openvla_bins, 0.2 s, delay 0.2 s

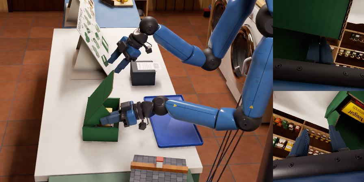R -92 -106 1755, -63 67 39, 48 73 -49, 47. L -124 110 1610, -96 24 10, 5 54 -84, 6. Base. Camera 1017, 3 -86 -51

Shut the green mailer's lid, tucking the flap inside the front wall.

120 125 103 161 92 94 127 128 128 128 128 128 128 15 128 128 128
